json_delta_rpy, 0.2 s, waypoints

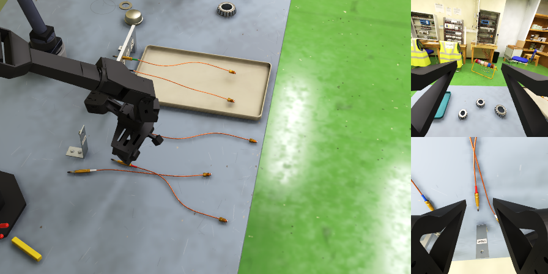R 334 -264 50, -21 1 -98, -6 -100 0, 40. L 264 476 270, 100 2 0, 2 -100 4, 66. Camera 757 -1155 1169, -19 65 -74, 95 30 2

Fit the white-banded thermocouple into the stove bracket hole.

{"right": {"position": {"x": -8.7, "y": 3.0, "z": -16.2}, "rotation": {"roll": -0.1, "pitch": -0.1, "yaw": -0.1}, "grip": 0.31}, "left": {"position": {"x": 0.0, "y": -0.2, "z": 0.2}, "rotation": {"roll": -0.1, "pitch": 0.0, "yaw": -0.1}}}
